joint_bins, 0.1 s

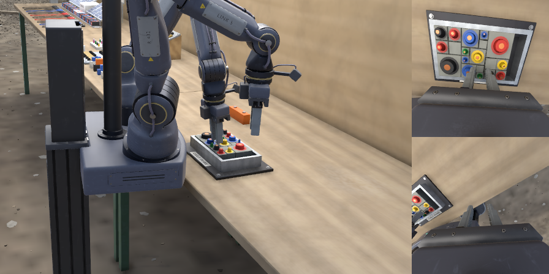R joints 18 -9 4 122 -21 63 13, 290 -323 1082, 0 0 -100, -30 -95 0, 33. L joints -34 40 10 128 -55 34 102, 300 11 928, 13 3 -99, 18 -98 0, 24. Torso joints 575. Base. Camera -195 -1515 1534, 27 90 -35, 96 -27 5

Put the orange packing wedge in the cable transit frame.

128 128 128 128 128 128 128 77 132 124 131 128 130 130 119 55 128 128 128 128
